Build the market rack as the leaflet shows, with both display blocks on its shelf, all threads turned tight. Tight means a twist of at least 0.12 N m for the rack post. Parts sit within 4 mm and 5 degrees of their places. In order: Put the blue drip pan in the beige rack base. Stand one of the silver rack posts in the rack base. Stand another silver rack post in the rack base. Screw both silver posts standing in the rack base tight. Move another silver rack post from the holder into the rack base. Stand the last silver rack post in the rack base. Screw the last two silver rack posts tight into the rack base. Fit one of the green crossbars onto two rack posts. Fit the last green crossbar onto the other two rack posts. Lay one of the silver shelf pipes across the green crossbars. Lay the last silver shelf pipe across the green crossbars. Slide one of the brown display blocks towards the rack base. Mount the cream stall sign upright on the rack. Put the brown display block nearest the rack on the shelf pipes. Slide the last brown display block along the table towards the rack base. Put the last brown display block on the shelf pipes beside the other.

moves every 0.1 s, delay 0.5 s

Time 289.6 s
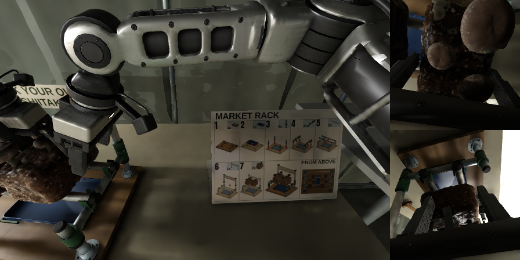C537 R450560307460591503491499400069e544508313 L412570321502599515600500490110e379532251

hold
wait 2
L499500499
L499500498
hold
L499500498
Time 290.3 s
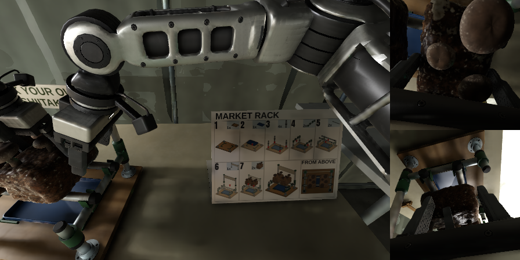C537 R450560307460591503491499400069e543508313 L413570321502599514599500490106e379532251

hold
hold
L499500498500500500497
hold
L499500497
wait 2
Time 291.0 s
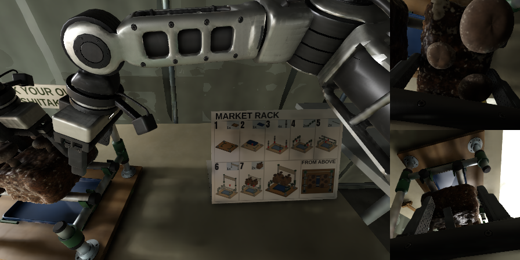C537 R450560307460591503491499400069e543508313 L412570320502599515599500490106e378532250

hold
L499501497499500500497
L499501496
hold
L500501497499500500497
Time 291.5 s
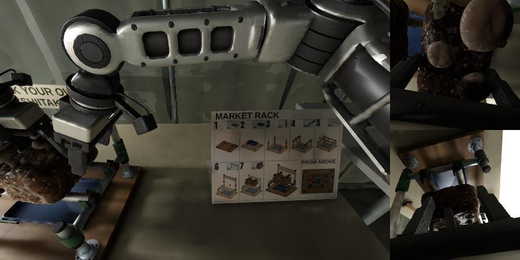C537 R450560307460591503491499400069e543508313 L412570320502599515599500490105e378532250

L500502498499500500497
hold
L500502498499500500497
hold
hold
L500502498499500500506
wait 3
L500494500
L500484500
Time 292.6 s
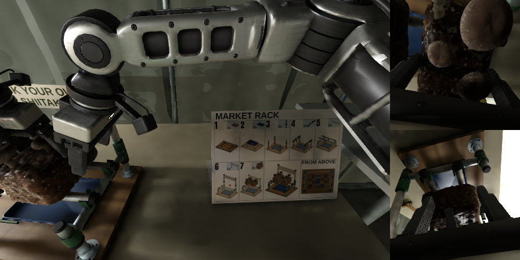C537 R450560307460591503491499400069e543508313 L412570319502599515600500490104e378532249

L500472500e502485502
L500464501e504482505
L500459501
L501456501
L501458500e507478506
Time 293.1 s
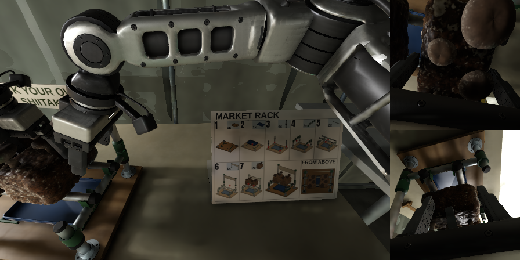C537 R450560307460591503491499400069e544508313 L412568319502599514600500490110e378531250

L501462500e507475503
L500473500e506478501
L500488500
hold
hold
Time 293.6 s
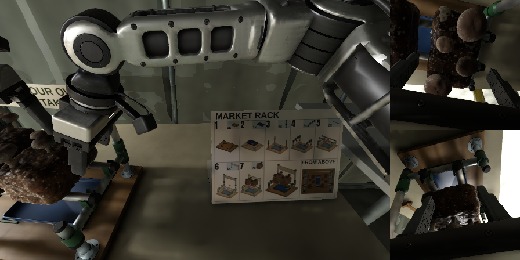C537 R450560307460591503491499400069e544508313 L412548319502599515600499490110e381521253

hold
hold
hold
hold
hold
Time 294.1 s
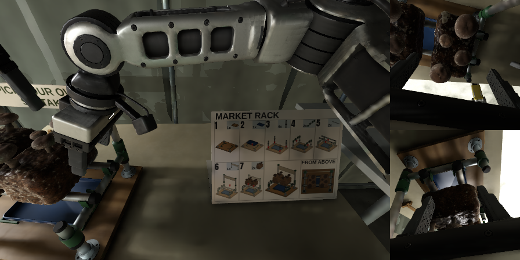C537 R450560307460591503491499400069e544508313 L412539319502599514600500490110e383516253

hold
hold
hold
hold
hold
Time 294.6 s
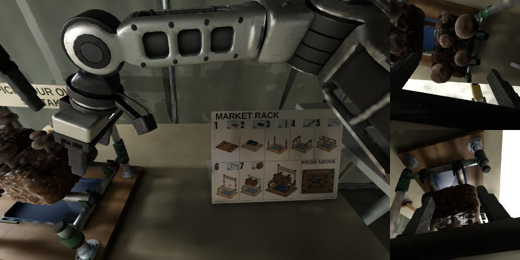C537 R450560307460591503491499400069e543508313 L412539319502599515600500490110e383516253

hold
hold
hold
hold
hold
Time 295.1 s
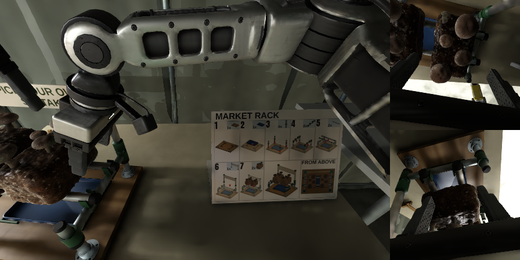C537 R450560307460591503491499400069e543508313 L412539319502599515600500490110e383516253

done
